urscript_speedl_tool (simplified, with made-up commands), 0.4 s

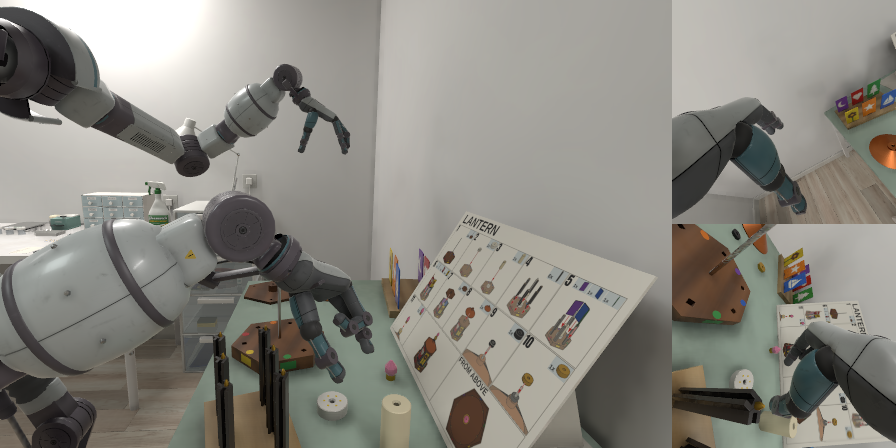R 28 282 486, 45 84 -29, 55 -1 84, 40, tips 21 17 153, 21 100 155, 8 54 93. L -43 -27 1228, 0 100 0, -100 0 -7, 119, tips 21 14 152, 30 -130 154, 6 -130 154. Base. Camera 371, 0 18 98, 100 -2 0

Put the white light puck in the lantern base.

right: speedl(in_tool([0.027, -0.021, -0.004, 0.41, 0.01, 0.61]), a=5)
right: rq_move(170)
right: set_thumb([0.000, 0.000, 0.000])
right: set_index([0.000, 0.000, 0.000])
right: set_middle([0.000, 0.000, 0.000])
left: speedl(in_tool([0.000, 0.000, 0.000, 0.00, 0.00, 0.00]), a=5)
left: rq_move(0)
left: set_thumb([0.000, 0.000, 0.000])
left: set_index([0.000, 0.000, 0.000])
left: set_middle([0.000, 0.000, 0.000])
set_base([0.000, 0.000, 0.000])
